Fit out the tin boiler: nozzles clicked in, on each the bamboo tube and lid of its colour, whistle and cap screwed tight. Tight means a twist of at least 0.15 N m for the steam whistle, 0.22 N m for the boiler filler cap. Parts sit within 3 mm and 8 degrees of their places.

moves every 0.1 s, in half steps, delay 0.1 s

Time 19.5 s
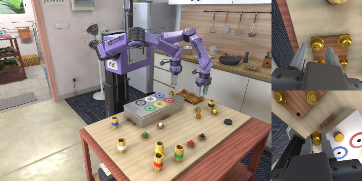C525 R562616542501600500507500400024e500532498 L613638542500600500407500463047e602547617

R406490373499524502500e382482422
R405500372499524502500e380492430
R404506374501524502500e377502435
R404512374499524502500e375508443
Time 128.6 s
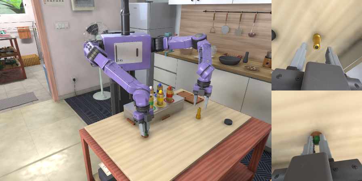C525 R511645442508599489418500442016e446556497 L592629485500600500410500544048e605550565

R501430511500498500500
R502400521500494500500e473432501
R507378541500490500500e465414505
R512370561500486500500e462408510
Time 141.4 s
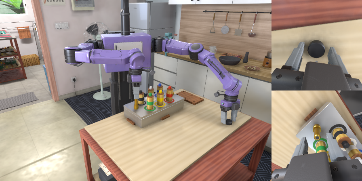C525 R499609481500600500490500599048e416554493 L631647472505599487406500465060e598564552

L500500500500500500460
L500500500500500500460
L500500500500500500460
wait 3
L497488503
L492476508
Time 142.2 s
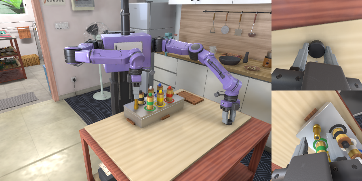C525 R499609481500600500490500599048e416554493 L631647472505599487406500465040e598564552

L471458523500496500500
L447444541500490500500
L418440563500484500500e549426584
L398440578499476502500e547430594
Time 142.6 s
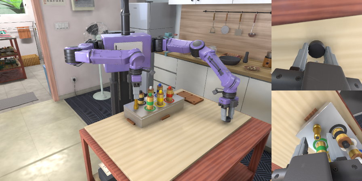C525 R499609481500600500490499599048e416554493 L627642474506599487407501464040e601558557

L385446587501472502500e539442594
L380448589501470502500
L379454593502470501500
L379456593502470501500
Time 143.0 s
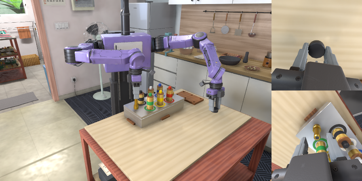C525 R499609481500600500490500599048e416554493 L612633486507599487412500452040e608548571

L376458595502470501500e513474566
L376460595502468501500
L376462595502468501500
L378464595502468501500
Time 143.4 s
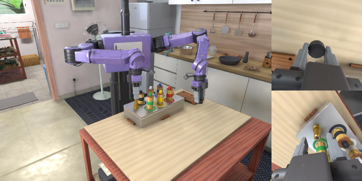C525 R499609481500600500490499599048e416554493 L593626500509599489421500438040e610543582

L378466595502470501500e499478527
L379470593502470501500e496474515
L384476590502468501500e491470502
L394486583502470501500
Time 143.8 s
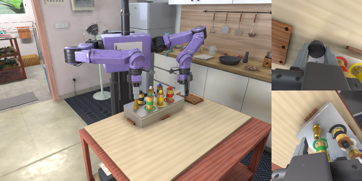C525 R499609481500600500490500599048e416554493 L574621515511599490432500426040e610539587

L420498565502472501500
L444508545502478501500
L470510525
hold
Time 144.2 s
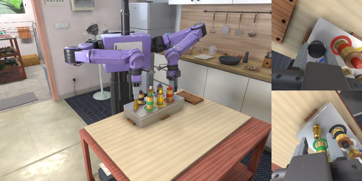C525 R499609481500600500490500599048e416554493 L560620526512599493444501417040e608534585

hold
hold
hold
L498508501
L498516501498500501500
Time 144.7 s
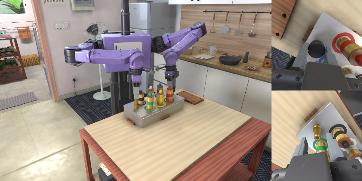C525 R499609481500600500490500599048e416554493 L558621527512599493447501415040e608533584

L498522501
L499522502
L500518500
L500514500
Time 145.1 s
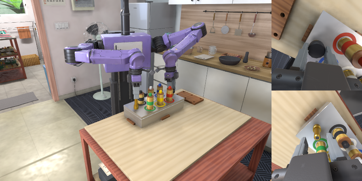C525 R499609481500600500490500599048e416554493 L558623527511599493447500415040e608534583

L500512500
hold
hold
hold
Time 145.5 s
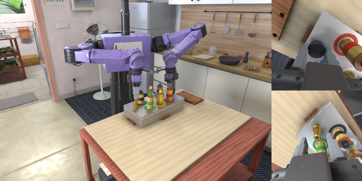C525 R499609481500600500490500599048e416554493 L558625527512599493447500415040e608535582

R502520501 L498504499500500500520
R502542501 L498500499
R502562501 L500498500
R500570500 L501492498500498500500
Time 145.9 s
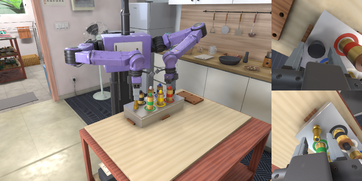C525 R499613481499600500490499599048e416555493 L558625527512599493447500415060e608535582

R500568500 L500486500501488502500
R499560502498500499500e498538499 L499482502503476505500e502498509
R500544500 L499476502504460509500
R500528500498500499460 L498474501505446512500
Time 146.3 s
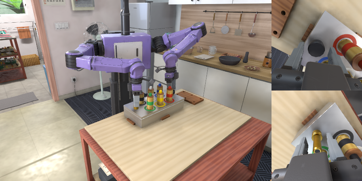C525 R499623481499600500490500599048e417560493 L558623527511599494453500412060e608534583

R500514500500500500460 L500476500504436516500
R500506500501500498460 L500484500504432516500
R498504499500500500490 L501492498502440515500e505504518
R500504500500500500490 L501500498501452511500e505508512
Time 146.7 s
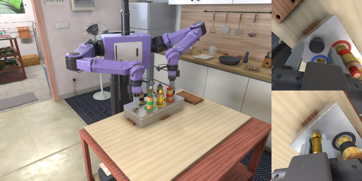C525 R499625481500600500490500599027e417563493 L558620528504600499484499401060e608533585

R500504500500500500490 L501502498502470507500
L500502500501484504500
hold
hold
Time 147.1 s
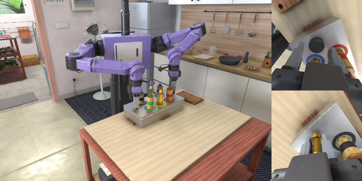C525 R499625481500600500490500599027e417563493 L558620527500600500501500400060e608534587

hold
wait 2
L501512498
L501522498
L501528498
